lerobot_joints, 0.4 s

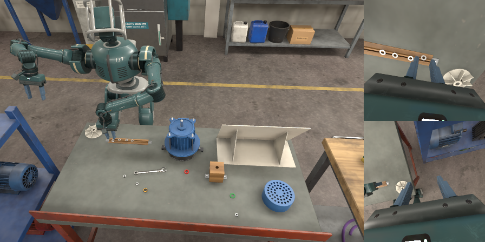R joints 143 64 -117 114 -75 93 45, 415 -312 1088, 27 -6 -96, -1 -100 6, 62. L joints 90 18 -105 98 88 -75 -100, 421 24 812, 0 0 -100, -1 -100 0, 28. Torso joints 329. Base. Camera 1319 532 1839, -72 -7 -69, -8 100 -1
{"right_j1.pos": 143.4, "right_j2.pos": 64.3, "right_j3.pos": -117.2, "right_j4.pos": 113.9, "right_j5.pos": -75.4, "right_j6.pos": 93.2, "right_j7.pos": 45.4, "right_grip.pos": 57, "left_j1.pos": 90.0, "left_j2.pos": 17.9, "left_j3.pos": -105.2, "left_j4.pos": 97.8, "left_j5.pos": 87.8, "left_j6.pos": -74.9, "left_j7.pos": -100.4, "left_grip.pos": 25, "t1.pos": 328.6, "forward.pos": 0.0, "left.pos": 0.0, "turn_left.pos": 0.0}

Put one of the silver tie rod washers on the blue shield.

{"right_j1.pos": 143.4, "right_j2.pos": 64.3, "right_j3.pos": -117.2, "right_j4.pos": 114.0, "right_j5.pos": -75.4, "right_j6.pos": 93.3, "right_j7.pos": 45.5, "right_grip.pos": 57, "left_j1.pos": 87.7, "left_j2.pos": 17.5, "left_j3.pos": -106.3, "left_j4.pos": 96.0, "left_j5.pos": 85.8, "left_j6.pos": -73.3, "left_j7.pos": -101.1, "left_grip.pos": 25, "t1.pos": 328.5, "forward.pos": 0.0, "left.pos": 0.1, "turn_left.pos": 0.0}
